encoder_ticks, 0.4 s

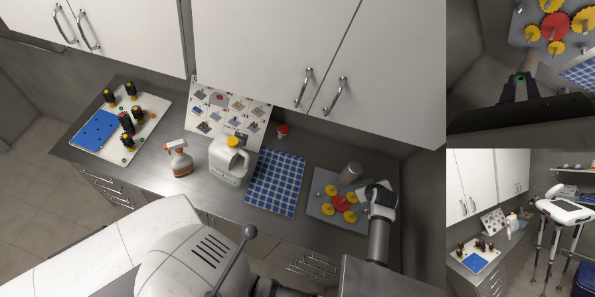R joints 59 108 -87 93 -78 52 141, 890 -39 215, 58 28 -77, -81 33 -49, 20. Torso joints 680. Base. Camera 173 -56 1124, 31 43 -85, 84 -55 3
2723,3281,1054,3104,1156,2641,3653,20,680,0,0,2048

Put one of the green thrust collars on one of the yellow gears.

2611,3247,1000,3004,1253,2761,3684,10,680,0,0,2048
